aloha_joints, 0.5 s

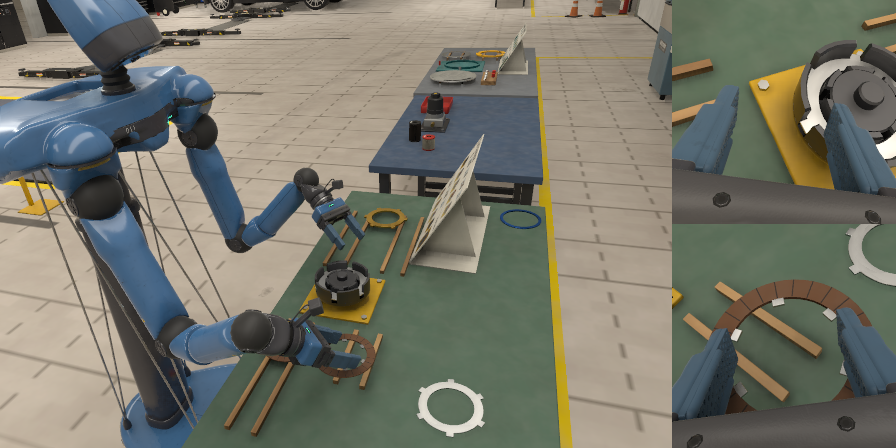R joints 21 26 100 48 -94 132, 651 -260 106, 59 57 -58, 70 -72 0, 74. L joints 6 6 132 31 -88 156, 548 150 117, 70 -45 -55, -53 -85 1, 64. Torso joints 584. Base. Camera 917 -1006 848, -29 82 -49, 95 30 -6
[0.105, 0.099, 2.307, 0.543, -1.544, 2.726, 0.68, 0.371, 0.459, 1.741, 0.837, -1.637, 2.309, 0.79, 0.584, 0.000, 0.000, 0.000]

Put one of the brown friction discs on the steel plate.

[0.403, 0.120, 2.291, 0.625, -1.609, 2.652, 0.68, 0.164, 0.354, 1.967, 0.775, -1.640, 2.467, 0.83, 0.584, 0.000, 0.000, 0.000]
